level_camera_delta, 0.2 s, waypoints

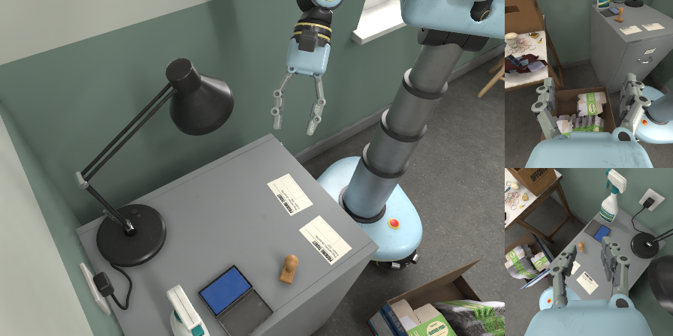R 96 483 462, -14 72 -68, -98 0 21, 44. L 779 723 344, -87 40 -28, -29 5 96, 104. Camera 876, 4 79 61, 100 -5 0

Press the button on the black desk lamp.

R500501500500500500500 L500544500500500500500
